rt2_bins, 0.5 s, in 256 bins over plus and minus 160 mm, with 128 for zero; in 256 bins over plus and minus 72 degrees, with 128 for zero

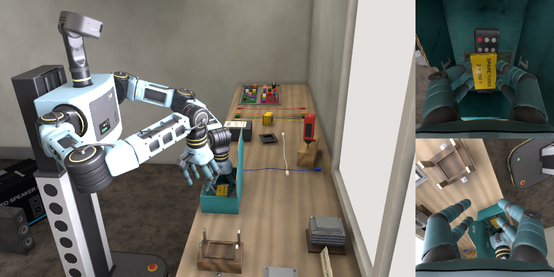R 491 -194 217, 1 9 -100, -90 43 3, 44, tips 18 -31 131, 19 30 131, -19 30 131, -19 -30 131. L 520 24 45, 0 0 -100, 100 -1 0, 36, tips 19 24 131, 19 -28 131, -19 -26 131, -19 27 131. Base. Camera 692 -1074 776, -17 89 -42, 98 16 -6

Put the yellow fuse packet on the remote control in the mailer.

0 128 128 128 128 128 128 186 128 132 128 128 124 128 128 124 128 128 132 128 128 128 128 128 128 128 148 128 139 130 128 113 131 128 113 131 128 143 131 128 128 128
